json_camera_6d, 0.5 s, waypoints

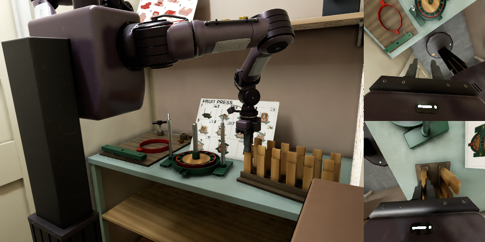R 263 109 1014, 5 97 23, 71 -20 68, 9. L -217 -224 1043, 6 97 23, 31 21 -93, 34. Base. Camera 495, -5 -97 -23
{"right": {"position": [0.263, 0.109, 1.014], "rotation": [-0.706, -0.132, 0.696, 0.706, -0.200, 0.679], "gripper": 0.009}, "left": {"position": [-0.217, -0.224, 1.043], "rotation": [0.949, -0.125, 0.290, 0.310, 0.206, -0.928], "gripper": 0.034}, "base": [0.000, 0.000, 0.000]}

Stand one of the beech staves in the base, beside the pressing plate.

{"right": {"position": [0.262, 0.086, 1.009], "rotation": [-0.706, -0.133, 0.696, 0.706, -0.200, 0.679], "gripper": 0.000}, "left": {"position": [-0.217, -0.224, 1.043], "rotation": [0.949, -0.125, 0.290, 0.310, 0.206, -0.928], "gripper": 0.034}, "base": [0.000, 0.000, 0.000]}
